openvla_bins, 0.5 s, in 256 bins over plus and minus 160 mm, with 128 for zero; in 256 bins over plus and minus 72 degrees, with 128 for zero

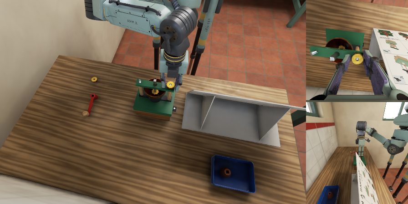R 65 -68 616, 2 47 88, 100 8 -6, 37. Base. Camera 725, -2 -46 -89

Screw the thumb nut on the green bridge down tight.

128 128 128 126 80 36 78 128 128 128
